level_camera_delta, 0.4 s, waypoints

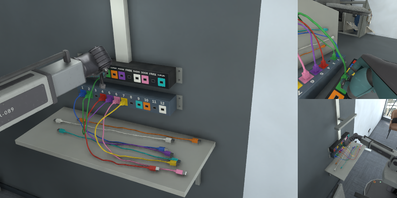R -219 546 1295, 38 54 76, -92 15 35, 0, tips 20 42 119, 15 64 122, 7 32 71, -8 29 64, -17 31 56. Base. Camera 820, -2 46 89, 100 5 0

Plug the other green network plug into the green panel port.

R499499498t498523488i506471489m500500499r500500499l501500501
